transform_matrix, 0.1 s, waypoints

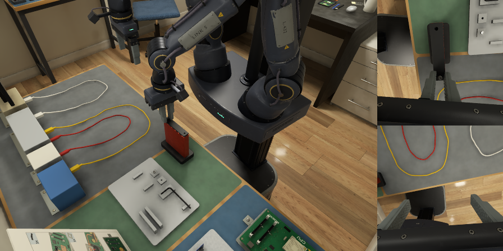R 394 -208 237, 0 0 -100, 0 -100 0, 110. L 404 51 136, 0 0 -100, 100 -1 0, 14. Base. Camera 671 565 699, -39 -57 -72, -82 57 -1
right matrix: 1.000 0.000 -0.002 0.394 0.000 -1.000 0.000 -0.208 -0.002 0.000 -1.000 0.237; gripper: 0.110
left matrix: 0.015 1.000 -0.005 0.404 1.000 -0.015 -0.001 0.051 -0.001 -0.005 -1.000 0.136; gripper: 0.014
base: 0.000 0.000 0.000

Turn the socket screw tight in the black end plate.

right matrix: 1.000 0.000 -0.001 0.394 0.000 -1.000 0.000 -0.207 -0.001 0.000 -1.000 0.238
left matrix: -0.658 0.753 -0.005 0.404 0.753 0.658 0.002 0.051 0.005 -0.002 -1.000 0.136
